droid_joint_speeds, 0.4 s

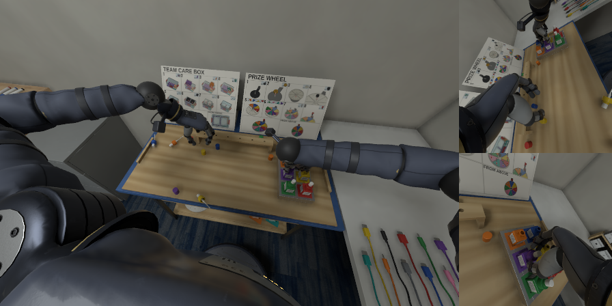R joints 87 18 -110 103 53 -93 129, 518 -73 98, 0 0 -100, 79 -62 0, 29, tips 14 25 124, 24 69 125, 6 69 125, -10 41 64, -22 40 58. L joints 109 83 -117 122 101 -47 -22, 430 279 193, 0 0 -100, -57 82 0, 34, tips 15 -22 124, 23 -71 125, 6 -71 125, -10 -40 66, -21 -40 59. Torso joints 721. Base. Head 23 53. Camera 119 30 625, 56 24 -79, 39 -92 0

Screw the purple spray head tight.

[0.30, 0.56, -0.39, 0.33, -0.44, 1.62, -1.73, 0.70, 0.000, 0.000, 0.000, 0.000, 0.000, 0.000, 0.000, 0.000, 0.000, 0.000, -0.002, 0.002, 0.000, -0.001, 0.002, 0.01, 0.00, 0.00, 0.00, 0.01, -0.01, 0.00, 0.64, 0.000, 0.000, 0.000, 0.000, 0.000, 0.000, 0.000, 0.000, 0.000, 0.000, 0.000, 0.000, 0.000, 0.000, 0.000, -0.003, 0.000, 0.000, 0.000, 0.00, 0.00]
